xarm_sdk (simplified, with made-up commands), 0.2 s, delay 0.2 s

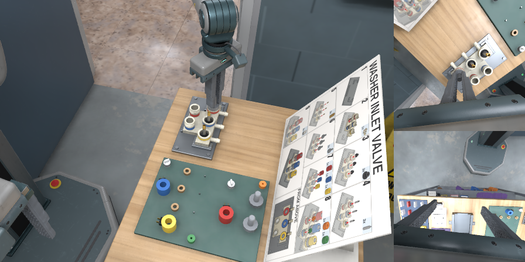R 475 -277 238, 0 0 -100, 0 100 0, 128. L 573 310 63, 0 0 -100, -45 -90 0, 13. Camera 777 -346 776, -23 59 -78, 93 36 0
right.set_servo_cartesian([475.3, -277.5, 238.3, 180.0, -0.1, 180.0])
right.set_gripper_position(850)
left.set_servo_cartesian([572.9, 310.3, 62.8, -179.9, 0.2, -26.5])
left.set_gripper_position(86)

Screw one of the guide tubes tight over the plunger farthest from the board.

right.set_servo_cartesian([475.3, -277.4, 238.2, 179.9, -0.1, 180.0])
left.set_servo_cartesian([572.6, 310.7, 61.9, -179.9, 0.2, -82.3])
left.set_gripper_position(0)
